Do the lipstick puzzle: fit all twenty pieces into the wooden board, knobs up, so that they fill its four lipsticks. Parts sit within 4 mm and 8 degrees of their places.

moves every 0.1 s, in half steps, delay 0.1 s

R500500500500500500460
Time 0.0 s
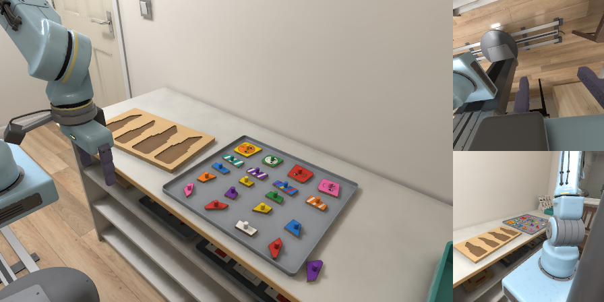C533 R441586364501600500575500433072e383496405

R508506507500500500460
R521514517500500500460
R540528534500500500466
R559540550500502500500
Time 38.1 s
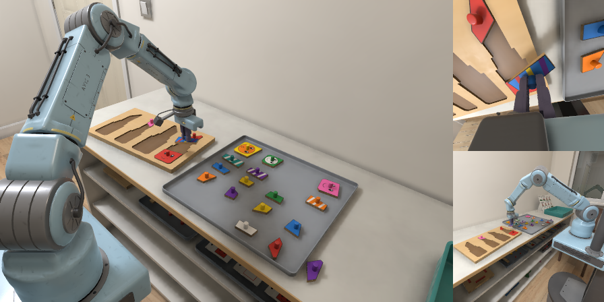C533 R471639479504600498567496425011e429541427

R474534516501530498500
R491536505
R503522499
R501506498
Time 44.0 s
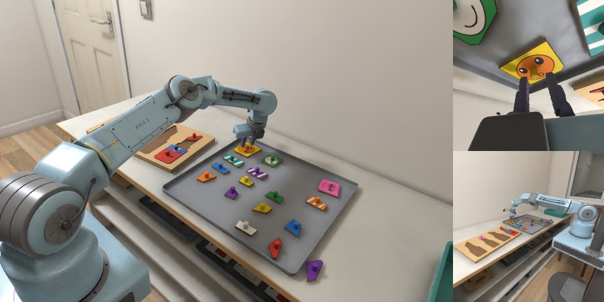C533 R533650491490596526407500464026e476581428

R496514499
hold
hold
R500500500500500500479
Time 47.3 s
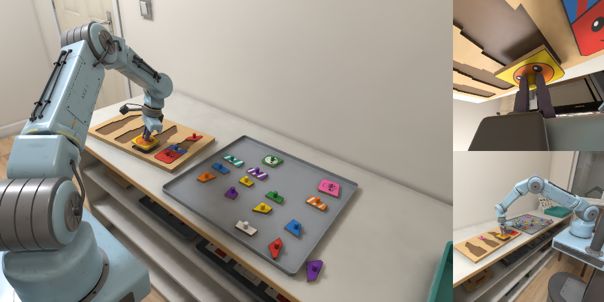C533 R435646489470595490547506412011e425551432

hold
hold
R500502500
R500506500
R500510500
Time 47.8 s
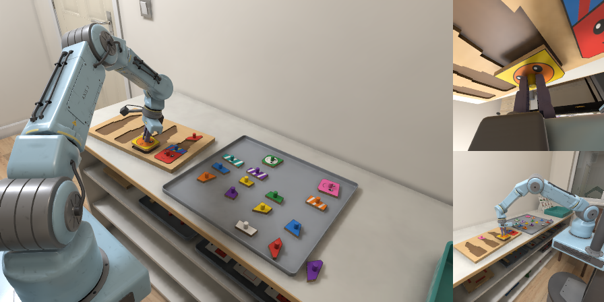C533 R435647489470595490546506412011e425551432

R500512500
R500512500
R501508498501500498500
R503504497
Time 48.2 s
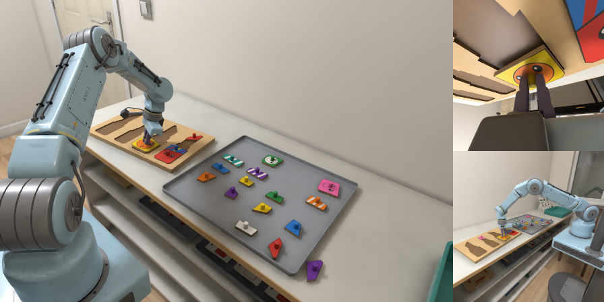C533 R435649489470595491546506412011e425553433

R501504498499500497500
R501508498496500494500
R498510499495500491500
R498506499
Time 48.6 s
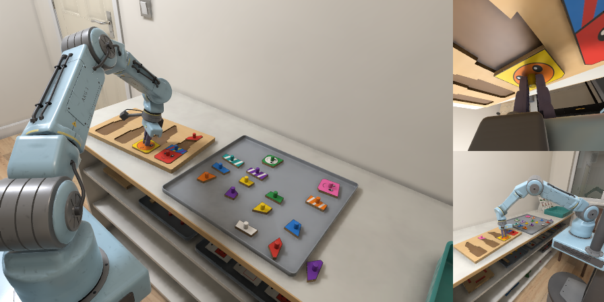C533 R435651488474596489547503412011e424554433

R498502499499500497500
hold
hold
R499502502500500500515
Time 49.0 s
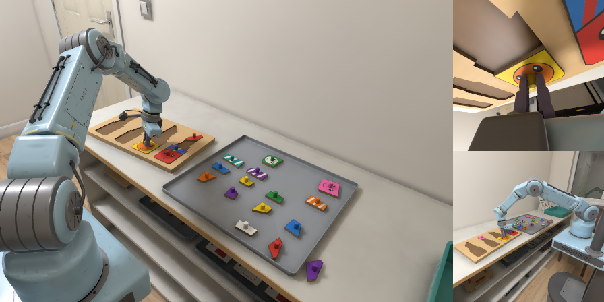C533 R435651488476596488547501412011e422554433

hold
R499502504
hold
hold
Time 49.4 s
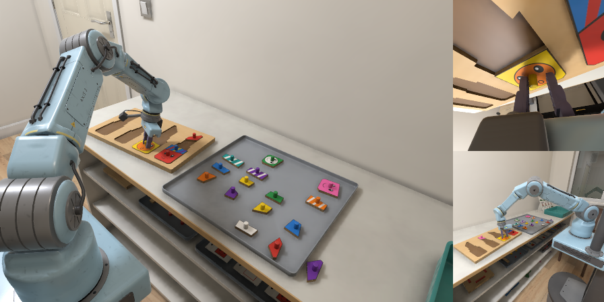C533 R434652489476596488547501412026e422555434

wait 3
R499472502
R504446501
R535444495501496498500e508468486
R572460486502492494500
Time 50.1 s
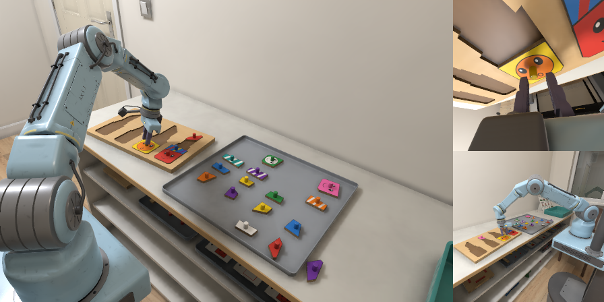C533 R435646489476596488547501412026e422551432

R606478478505488493500
R623490472506484491500
R632500471506482490500
R632500473506482490500
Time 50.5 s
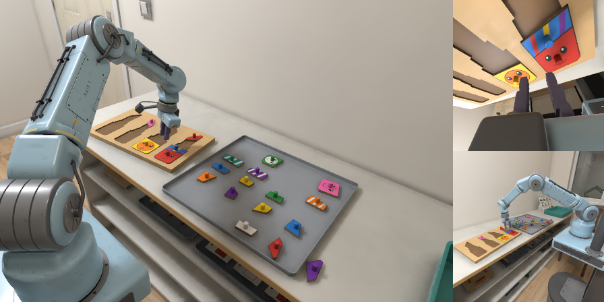C533 R455640484482598489554501416026e431547430

R632500471506482490500
R630500472506484490500
R630500471506484490500e567506490
R627504474507482492500e567512490
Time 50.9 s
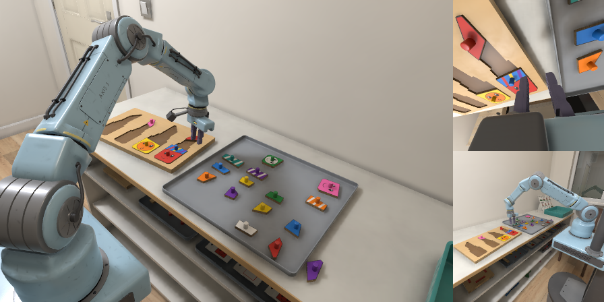C533 R484640478490599492565500424026e447546428

R616512475507482492500
R594520480507484492500
R561530488507486492500
R530532495507490494500
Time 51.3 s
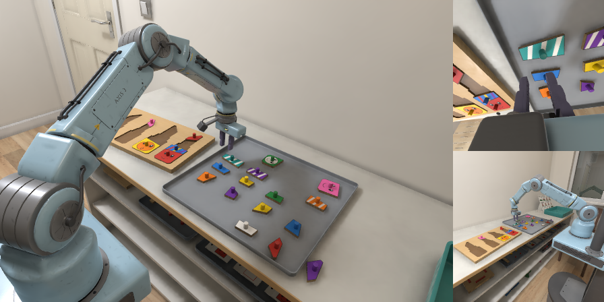C533 R509642473497600497575500433026e461549426

R509520499503494497500
hold
R500502500
hold
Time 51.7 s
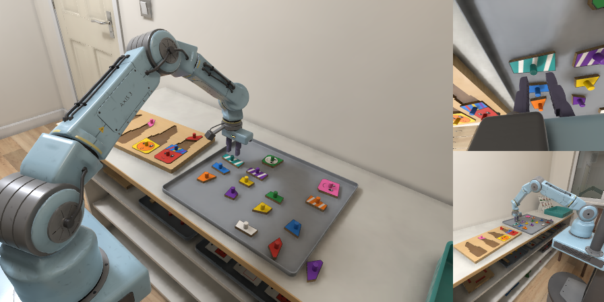C533 R513647472500600500578500437026e464551426

R500500500
hold
R500506500
R499518502
R499526502
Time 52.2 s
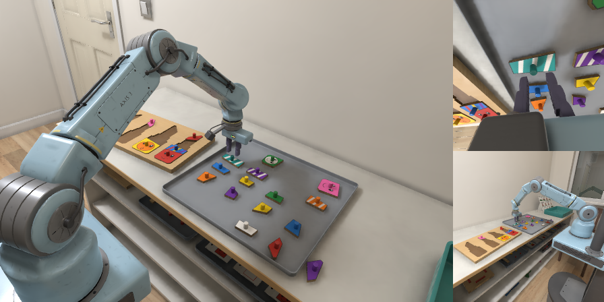C533 R513647472500600500578500437026e464552426

R500528500
R503522499501500498495
R505518498
R503510497
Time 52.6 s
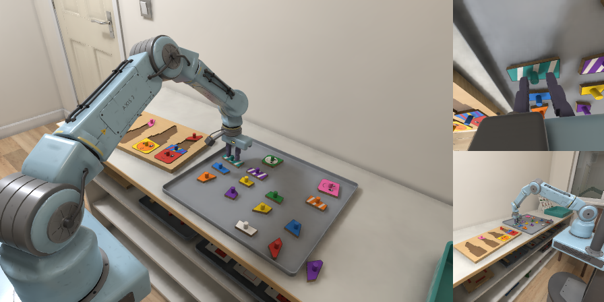C533 R513653472500600500578500437025e465555427

hold
hold
R499500502500500500479
hold
